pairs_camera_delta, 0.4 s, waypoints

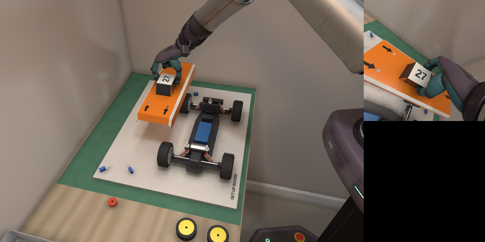R -49 -145 961, 2 72 69, -97 -17 20, 49, tips 15 14 124, 24 78 125, 6 78 125, -10 43 56, -22 42 51. Base. Camera 759, -2 -72 -69

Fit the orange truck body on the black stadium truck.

position x=+90 y=+45 z=-73 rotation rx=-0.4 ry=-0.1 rz=-0.7 grip=-15 thumb thumb_x=+1 thumb_y=+19 thumb_z=-3 index index_x=-1 index_y=-9 index_z=-1 middle middle_x=+0 middle_y=-9 middle_z=-3 ring ring_x=+0 ring_y=+0 ring_z=+0 little little_x=+1 little_y=-1 little_z=+0
